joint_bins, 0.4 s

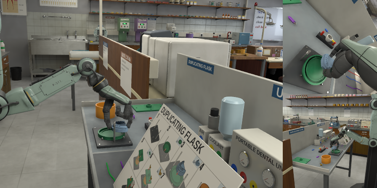R joints 47 -8 124 -16 -81 11, 333 -340 65, -12 -8 -99, 45 -89 1, 36, tips 19 18 149, 20 94 150, 8 54 76, -14 51 68. Torso joints 730. Base. Camera -638 -717 465, 93 28 -25, 29 -96 3

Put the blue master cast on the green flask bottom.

116 116 137 128 132 129 47 128 128 128 128 128 128 128 128 128 128 128 128 128 128 128 128
